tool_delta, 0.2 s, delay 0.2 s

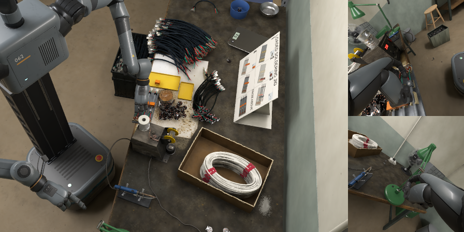R -337 1364 469, 24 96 -13, 84 -27 -47, 0, tips 35 77 94, 30 110 121, 6 40 64, -13 37 60. L -106 1542 1035, 0 100 0, 0 0 100, 10, tips 18 -28 107, 26 -65 109, 6 -44 75, -13 -40 67. Base. Camera 2322, 4 84 54, 100 -4 0

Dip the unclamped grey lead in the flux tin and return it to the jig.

Rt500500500i500499500m500500500r500500500 L500500510500500500499t500499500i500502500m500500500r500500500 B500500500
